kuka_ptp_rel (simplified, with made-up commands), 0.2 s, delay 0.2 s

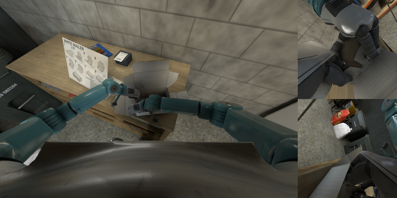R joints 45 15 -86 91 35 -40 -22, 366 84 40, 40 4 -92, -11 99 0, 0, tips 17 40 124, 17 52 124, 5 52 125. L joints 36 31 -58 87 62 -48 -52, 455 94 43, 26 3 -97, -11 99 0, 0, tips 13 -40 124, 22 -52 126, 3 -52 124. Torso joints 449. Base. Head 0 60. Camera 95 0 640, 51 0 -86, 0 -100 0

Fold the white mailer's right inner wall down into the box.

R: PTP_REL {A1 0.07, A2 -0.14, A3 -0.04, A4 -0.39, A5 0.25, A6 0.19, A7 -0.22}
R: SET_thumb({thumb_x 2.2, thumb_y 0.8, thumb_z -0.1})
R: SET_middle({middle_x -0.7, middle_y 1.1, middle_z 0.6})
L: PTP_REL {A1 -0.03, A2 0.01, A3 0.00, A4 -0.14, A5 0.13, A6 0.08, A7 -0.19}
L: SET_thumb({thumb_x -2.5, thumb_y 0.2, thumb_z -0.8})
L: SET_middle({middle_x 0.1, middle_y 1.0, middle_z -2.0})
